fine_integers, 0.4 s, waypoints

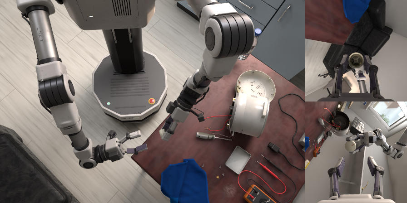R 573 87 203, -22 96 18, -56 -28 78, 63. L 546 183 196, 60 -49 -63, 72 0 69, 43. Camera 736 115 1139, -32 3 -95, 6 100 1
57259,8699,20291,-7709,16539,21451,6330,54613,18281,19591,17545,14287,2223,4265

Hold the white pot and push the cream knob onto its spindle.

57197,10910,19291,-8731,16130,20717,6330,55375,17439,20591,16639,14201,1311,3320
